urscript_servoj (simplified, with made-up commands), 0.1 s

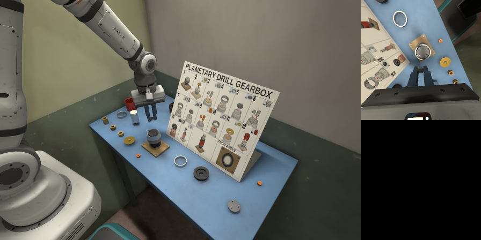R joints 10 20 124 0 36 -60, 476 -71 131, 1 0 -100, -77 64 0, 13. Torso joints 518. Base. Camera 35 -482 593, 66 42 -63, 51 -86 -3
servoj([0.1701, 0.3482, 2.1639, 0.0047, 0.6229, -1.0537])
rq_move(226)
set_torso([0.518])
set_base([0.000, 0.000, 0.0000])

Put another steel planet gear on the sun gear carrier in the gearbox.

servoj([0.2271, 0.2756, 2.2115, -0.0088, 0.6503, -1.0825])
rq_move(236)
